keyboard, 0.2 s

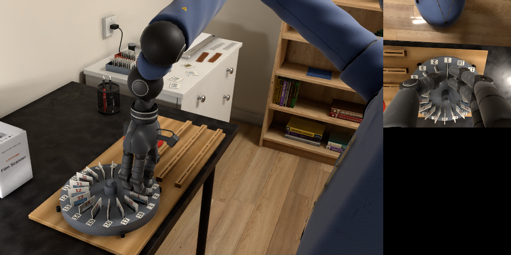R -80 601 762, -2 100 -4, -41 -5 -91, 5, tips 0 -15 176, 15 13 178, -15 13 178. Camera 700, 3 50 87, 100 -7 0

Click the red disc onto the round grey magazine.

> a2 r8 w21 z22 thumb 0 -14 0 index 0 14 0 middle 0 14 0
